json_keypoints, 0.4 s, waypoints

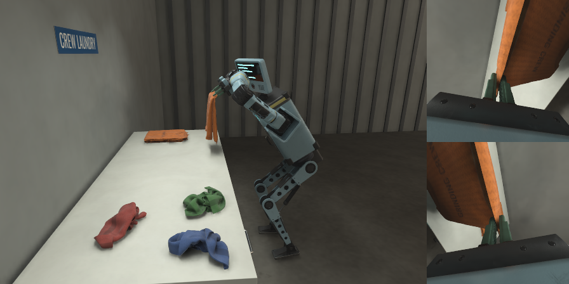R 484 -137 1213, 82 5 -57, 57 4 82, 8. L 477 57 1213, 82 3 -58, -57 -3 -82, 8. Base. Camera 545 2002 1489, -2 -96 -29, -100 3 -2
{"right": {"points": [385.2, -143.5, 1281.3, 475.9, -137.6, 1201.7, 491.7, -136.5, 1224.8]}, "left": {"points": [378.8, 53.1, 1282.4, 468.9, 56.4, 1202.0, 484.8, 57.1, 1224.7]}, "base": [0.0, 0.0, 0.000]}

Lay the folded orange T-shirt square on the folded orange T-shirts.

{"right": {"points": [384.9, -144.3, 1281.5, 477.8, -138.3, 1205.1, 489.1, -137.5, 1221.6]}, "left": {"points": [378.4, 52.4, 1282.8, 470.7, 55.9, 1205.4, 482.3, 56.5, 1221.9]}, "base": [36.6, -70.4, -0.005]}
